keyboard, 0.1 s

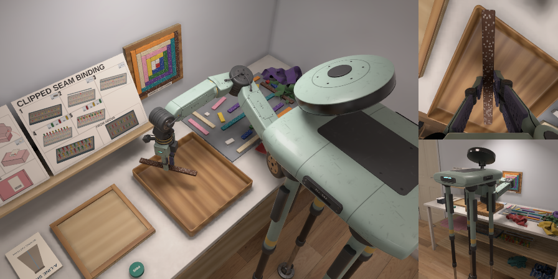R -143 1084 851, 1 100 0, 28 0 96, 21. Base. Camera 1203, 2 74 67, 100 -2 0

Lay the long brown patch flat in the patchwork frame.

> a16 s17 e3 x10
